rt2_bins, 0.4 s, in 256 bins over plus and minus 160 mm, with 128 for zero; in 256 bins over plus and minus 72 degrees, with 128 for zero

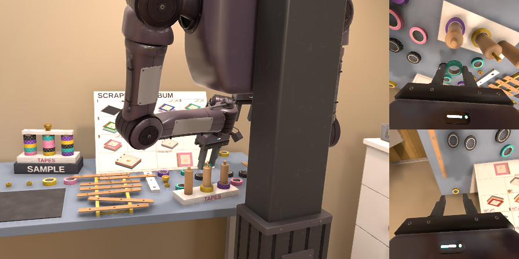R 486 -259 203, 42 -7 -91, 17 99 0, 42. L 371 -60 79, 25 8 -97, -31 95 0, 40. Base. Camera -691 471 472, 89 -40 -23, -41 -91 4

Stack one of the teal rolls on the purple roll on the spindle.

0 128 128 128 128 128 128 158 85 111 172 128 128 128 170 128 128 128
